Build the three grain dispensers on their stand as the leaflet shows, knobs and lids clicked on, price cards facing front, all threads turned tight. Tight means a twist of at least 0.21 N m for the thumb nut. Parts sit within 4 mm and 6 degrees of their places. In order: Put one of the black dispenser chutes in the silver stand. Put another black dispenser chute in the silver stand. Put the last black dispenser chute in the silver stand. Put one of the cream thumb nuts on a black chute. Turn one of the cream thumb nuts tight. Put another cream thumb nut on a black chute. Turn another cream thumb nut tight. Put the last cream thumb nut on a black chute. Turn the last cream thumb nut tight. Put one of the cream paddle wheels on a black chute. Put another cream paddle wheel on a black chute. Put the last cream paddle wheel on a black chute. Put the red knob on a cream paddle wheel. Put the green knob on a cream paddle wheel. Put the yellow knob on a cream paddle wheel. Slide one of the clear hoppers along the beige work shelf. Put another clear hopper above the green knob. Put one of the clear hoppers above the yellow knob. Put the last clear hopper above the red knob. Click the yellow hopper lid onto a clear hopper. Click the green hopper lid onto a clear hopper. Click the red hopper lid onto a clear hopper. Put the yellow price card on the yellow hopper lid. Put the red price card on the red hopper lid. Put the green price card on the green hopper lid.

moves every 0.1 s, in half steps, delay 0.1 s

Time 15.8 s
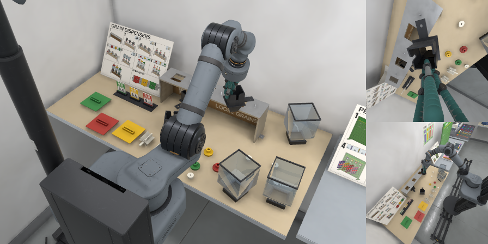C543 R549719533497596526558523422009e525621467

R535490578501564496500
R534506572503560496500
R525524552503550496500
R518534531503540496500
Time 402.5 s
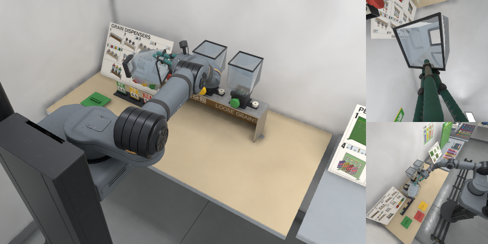C543 R472691559432517571447557437009e502647461

B499530500
B499522500
B500513500
hold
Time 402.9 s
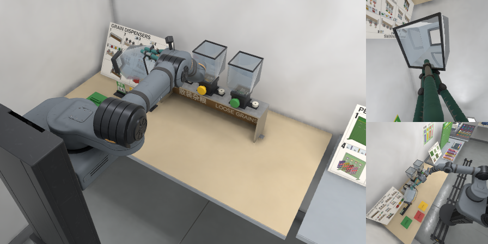C543 R460691566432517571447557437009e490647468

hold
hold
hold
hold
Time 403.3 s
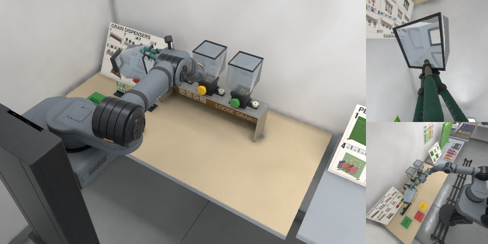C543 R460690566432516572447557437009e489647469

hold
hold
hold
R506494511496502489500
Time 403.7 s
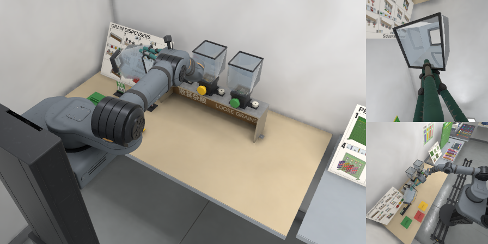C543 R459691567432517571447557437009e489647469

R512490526491504476500
R515486533490506470500
R519488535491508468500
R517486533491506468500
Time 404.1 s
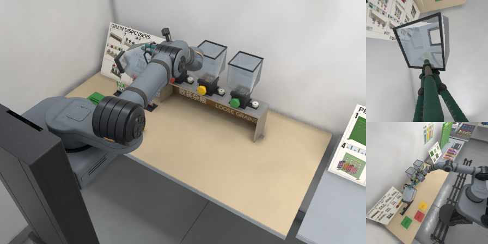C543 R462689572439533572456561434009e487635472

R519486533489506468500
R521486534488508470500
R521486534488508470500
R519486533488508470500
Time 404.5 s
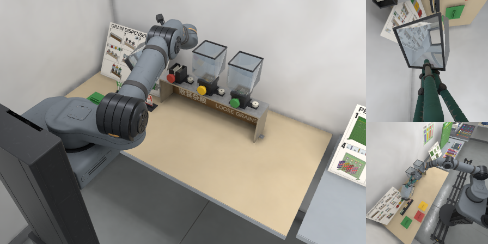C543 R466686579451551571467564431009e485625476

R519484533489506468500
R521486534487506468500
R521488534486508470500
R521488534486508470500
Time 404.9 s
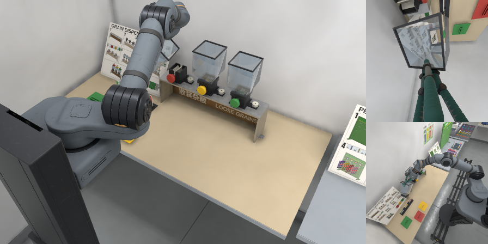C543 R471683586469568566479563425008e480612484

R521488534487506468500
R521490535485506467500
R521494535484508469500
R521502535484508469500
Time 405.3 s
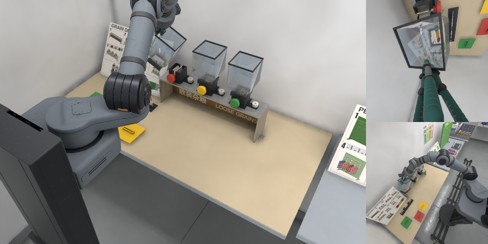C543 R476681594489580559489558419008e473603495

R523506534485508467500
R522516528485508467500
R519524523484506469500
R514530514484506471500
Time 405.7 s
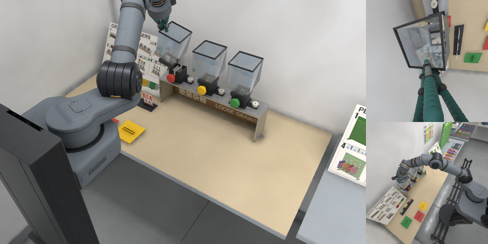C543 R480682601511587548496549413008e464604509

R509528505488506474500
R506518501492504485500
hold
R505500497498500498500
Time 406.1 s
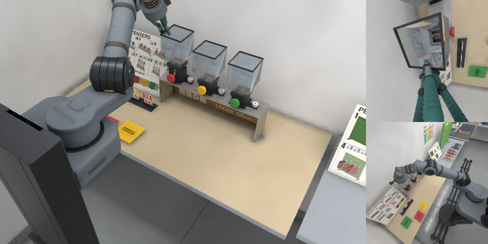C543 R482688603527588539500540409009e456610517

hold
hold
hold
hold
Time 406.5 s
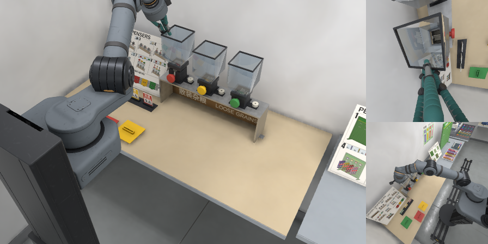C543 R483688603527588539500540408009e456610517

hold
R500498498500500498500
hold
R498500500498500498500
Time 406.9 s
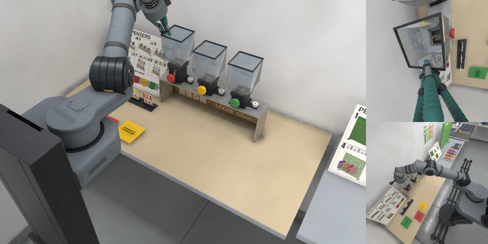C543 R483688603528588539500540408009e456610517

R496504501499498496500
R494510501
R496516499
R500516498
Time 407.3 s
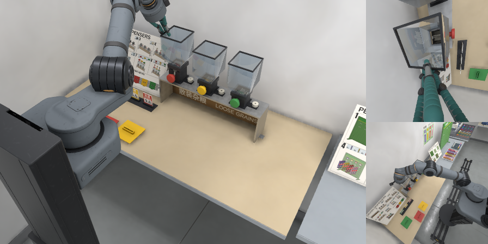C543 R482689603529588538502540408009e455611518

R500516498
R500516500
R500516500
R498512500
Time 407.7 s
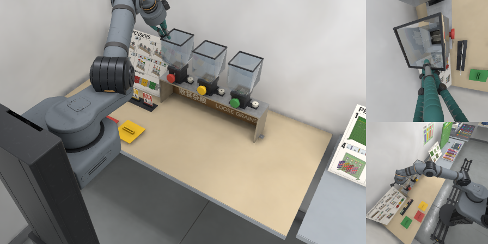C543 R482693603528588539502540408009e455613518

hold
hold
R500500498
hold
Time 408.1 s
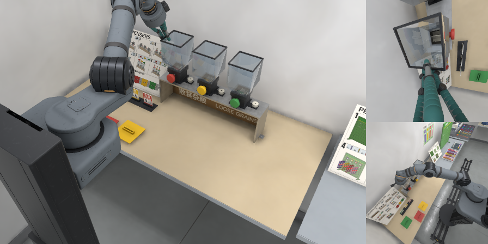C543 R482695603529588539502540408009e455613519

hold
R500502500500500500519
hold
hold
hold
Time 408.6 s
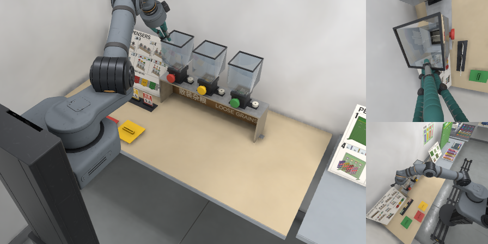C543 R482695603528588539502540408014e455613518

R500500500
hold
hold
hold
R490472486
